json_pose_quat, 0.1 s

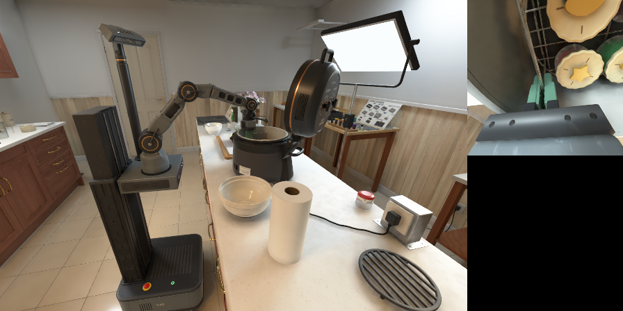R 594 82 189, 0 2 -100, 7 -100 -2, 4. Base. Camera 355 -1008 545, 12 91 -40, 99 -14 -1
{"arm": {"position": [0.594, 0.082, 0.189], "rotation": [0.009, -0.999, -0.034, -0.002], "gripper": 0.004}, "base": [0.000, 0.000, 0.000]}

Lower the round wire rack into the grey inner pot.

{"arm": {"position": [0.594, 0.082, 0.191], "rotation": [0.006, -0.999, -0.035, -0.002], "gripper": 0.006}}
